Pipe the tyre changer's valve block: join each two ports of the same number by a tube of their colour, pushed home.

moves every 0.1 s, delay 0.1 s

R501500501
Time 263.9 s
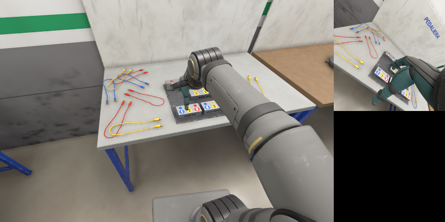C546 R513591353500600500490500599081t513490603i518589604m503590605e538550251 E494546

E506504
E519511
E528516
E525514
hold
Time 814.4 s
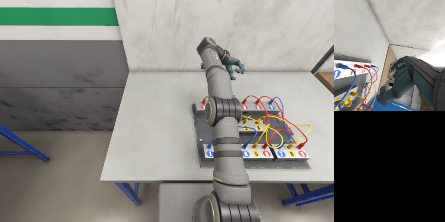C550 R582610393552566446576494564033t513508592i513571592m505537562e539587322 E500550

hold
hold
hold
hold
hold
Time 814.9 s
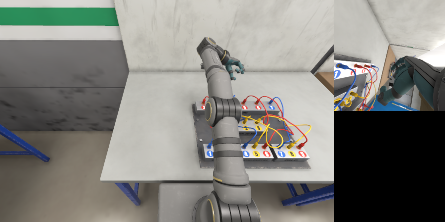C550 R582610393552566446576494564033t513508592i513571592m505537562e539587322 E500550

done
